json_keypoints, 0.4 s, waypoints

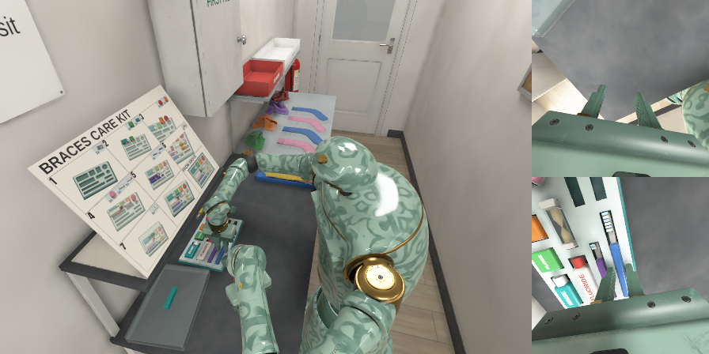R 510 -116 31, -1 0 -100, -95 32 1, 19. L 409 170 123, -2 -2 -100, -88 -47 2, 50. Base. Camera 400 583 887, -6 -80 -60, -100 7 0
{"right": {"points": [510.5, -115.4, 151.1, 528.2, -122.2, 31.0, 490.9, -109.6, 31.3]}, "left": {"points": [411.0, 171.7, 243.4, 378.0, 153.2, 124.3, 439.9, 186.1, 122.7]}, "base": [0.0, 0.0, 0.000]}

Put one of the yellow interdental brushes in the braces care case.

{"right": {"points": [510.6, -115.0, 168.1, 528.4, -121.8, 48.0, 491.0, -109.2, 48.3]}, "left": {"points": [410.8, 171.5, 243.7, 377.9, 153.0, 124.5, 439.8, 185.9, 122.9]}}
